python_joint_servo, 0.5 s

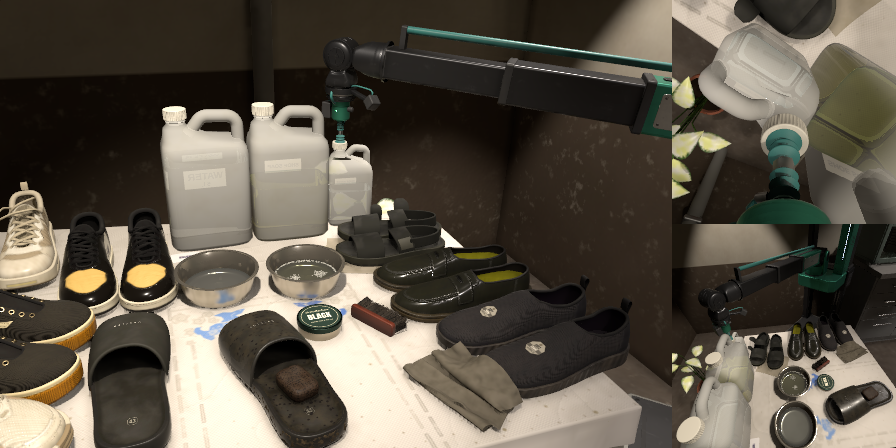R joints -6 94 221 221 0 -94 -171, 963 99 203, 0 0 -100, 5 100 0, 0. Torso joints 523. Camera 397 1209 573, 42 -81 -42, -89 -47 2
arm.servo_j([-0.108, 1.649, 0.221, 0.221, 0.002, -1.649, -2.985])
arm.gripper.move(0.000)
torso.move(0.523)

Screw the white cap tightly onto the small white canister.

arm.servo_j([-0.104, 1.634, 0.219, 0.219, -0.003, -1.633, -2.078])
